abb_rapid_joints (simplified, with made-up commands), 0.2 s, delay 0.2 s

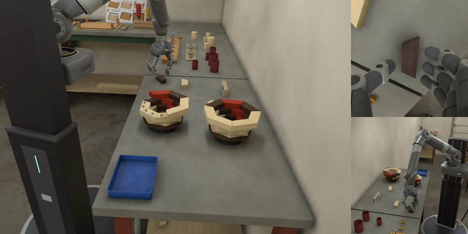R joints 50 55 39 96 -60 54 -138, 597 -212 57, 0 0 -100, -70 71 0, 48, tips 0 -38 176, 30 35 178, 0 34 178, -30 34 178. Torso joints 864. Base. Camera -795 -729 610, 83 25 -49, 31 -95 3
MoveAbsJ [49.9,55.0,39.1,96.2,-60.2,53.8,-137.9], v10, fine, tool0;
g_MoveTo 48.1;
Set_thumb [0.0,-37.9,175.9];
Set_index [30.3,34.9,177.9];
Set_middle [0.0,33.6,178.5];
Set_ring [-30.3,33.8,178.2];
Set_torso [863.9];
Set_base [0.0,0.0,0.0];

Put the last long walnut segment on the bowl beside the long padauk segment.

MoveAbsJ [48.7,57.9,37.1,95.5,-61.4,51.0,-135.9], v80, fine, tool0;
g_MoveTo 32.8;
Set_thumb [0.0,-30.3,175.9];
Set_index [30.3,27.2,177.9];
Set_middle [0.0,24.3,178.5];
Set_ring [-30.3,25.9,178.2];
Set_base [-0.2,0.0,0.0];
